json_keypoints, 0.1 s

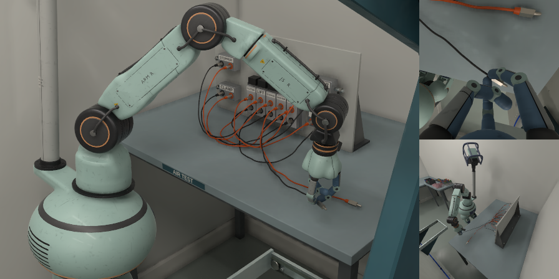R 304 -430 59, 4 13 -99, -27 -95 -13, 14, tips 0 28 99, 9 1 143, -9 1 143. Base. Camera -644 -1115 778, 59 68 -43, 74 -67 -4
{"arm": {"points": [299.1, -445.0, 178.3, 309.0, -413.7, 61.7, 299.7, -446.1, 57.1], "thumb": [0.0, 27.7, 99.4], "index": [8.6, 1.4, 143.1], "middle": [-8.7, 0.9, 143.3]}, "base": [0.0, 0.0, 0.000]}

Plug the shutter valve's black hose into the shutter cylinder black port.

{"arm": {"points": [300.3, -440.1, 182.6, 307.4, -415.1, 65.0, 302.2, -434.6, 62.3], "thumb": [0.0, 27.3, 99.7], "index": [-4.3, -0.3, 135.9], "middle": [4.3, -0.1, 136.5]}, "base": [-0.1, 0.0, 0.000]}
